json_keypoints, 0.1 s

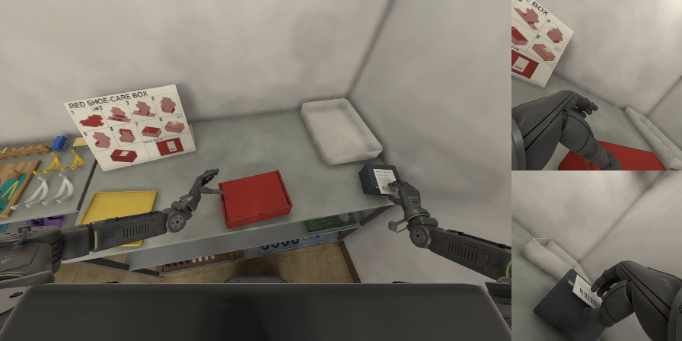R 455 -516 82, 67 -5 -74, 74 -6 67, 26, tips 12 20 104, 17 58 106, 4 59 105, -10 58 103, -23 62 92. L 476 135 120, 35 -91 -21, -93 -35 -6, 81, tips 13 8 104, 18 -84 106, 3 -87 105, -10 -86 102, -24 -84 88. Base. Head 0 56. Camera 123 -1 713, 56 0 -83, 0 -100 0
{"right": {"points": [375.3, -509.2, 171.3, 438.2, -514.3, 66.8, 472.2, -517.3, 97.4], "thumb": [12.4, 20.2, 104.4], "index": [17.4, 58.3, 105.6], "middle": [3.6, 59.0, 105.1], "ring": [-10.3, 58.4, 102.6], "little": [-22.7, 62.0, 92.1]}, "left": {"points": [433.2, 244.3, 144.7, 428.7, 117.3, 116.8, 522.7, 152.4, 123.1], "thumb": [12.6, 7.9, 104.0], "index": [17.8, -84.4, 105.8], "middle": [3.3, -86.5, 105.4], "ring": [-10.3, -86.5, 102.0], "little": [-23.6, -83.5, 88.2]}, "base": [0.0, 0.0, 0.000], "head": [-0.001, 0.977]}

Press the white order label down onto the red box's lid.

{"right": {"points": [375.3, -509.2, 171.3, 441.3, -514.6, 69.4, 469.3, -517.0, 94.6], "thumb": [12.4, 24.2, 104.4], "index": [17.4, 52.3, 105.6], "middle": [3.6, 54.0, 105.1], "ring": [-10.3, 52.4, 102.6], "little": [-22.7, 58.0, 92.1]}, "left": {"points": [438.3, 237.7, 158.2, 436.7, 119.4, 113.1, 513.3, 139.3, 131.1], "thumb": [12.6, -3.0, 105.0], "index": [17.9, -75.4, 104.9], "middle": [3.3, -74.5, 105.4], "ring": [-10.3, -74.5, 102.0], "little": [-23.6, -73.5, 92.2]}, "base": [0.0, -0.2, 0.000], "head": [0.002, 0.976]}
